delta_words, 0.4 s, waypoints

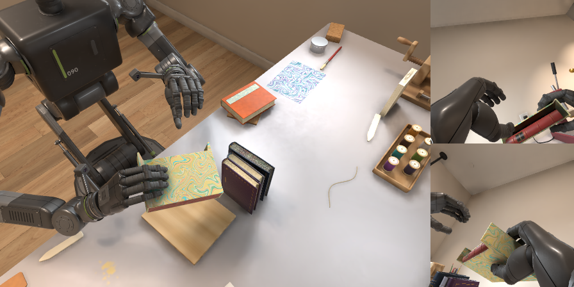R -121 567 339, 94 15 30, 21 -97 -15, 33, tips 16 21 124, 21 69 126, 5 69 125, -12 69 122, -27 68 109. L -83 515 466, 17 33 -93, -24 93 29, 46, tips 15 -16 124, 21 -77 125, 4 -77 125, -12 -78 122, -28 -80 109. Camera 1608, 0 80 61, 100 0 0

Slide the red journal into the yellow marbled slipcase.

R right 4 down 9 near 2 tipnear 6 ccw 6 tipleft 2 close 15t500541484i499479494m500492497r501496499l500496500 L right 55 up 21 away 48 open 1t500500500i500500500m500500500r500500500l500501500
